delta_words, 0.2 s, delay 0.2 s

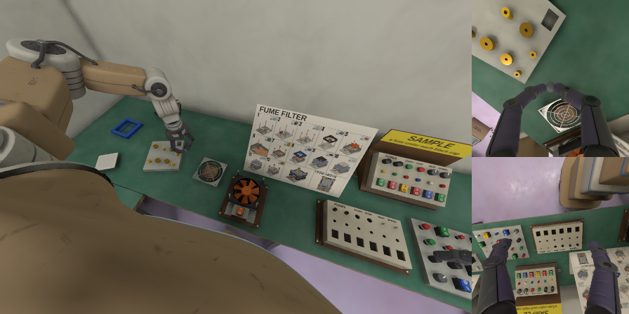R 441 333 -19, 0 100 0, -88 0 47, 126, tips 0 -74 146, 0 74 147. L -228 557 431, 0 100 1, 78 0 62, 10, tips 0 13 146, 0 -13 146. Base. Head 28 55. Camera 646, 0 82 57, 100 0 0

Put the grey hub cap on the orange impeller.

R right 0 tipaway 0i500500500 L right 106 up 13 near 70 ccw 1 close 10t500488495i500518492 B500500500
